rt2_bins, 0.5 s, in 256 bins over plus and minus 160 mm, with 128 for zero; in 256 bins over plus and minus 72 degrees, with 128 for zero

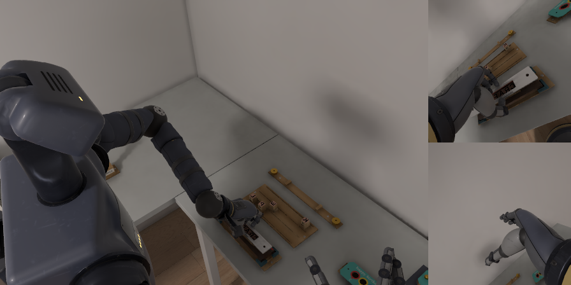R 417 -277 1305, 50 87 3, 85 -50 20, 96, tips 15 -12 123, 21 106 124, 4 106 125, -13 107 122, -28 104 102. L 428 131 869, -1 0 -100, -98 -18 1, 19, tips 17 -22 107, 17 -68 108, 7 -45 63, -10 -42 56, -22 -41 51. Camera 145 -516 1878, 24 70 -67, 90 -42 -12

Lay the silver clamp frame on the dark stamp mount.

0 128 128 128 128 128 128 0 128 128 128 128 128 128 128 128 128 128 128 128 128 128 128 129 129 118 128 129 128 244 128 128 128 128 128 128 128 128 128 128 128 128 128 128 128
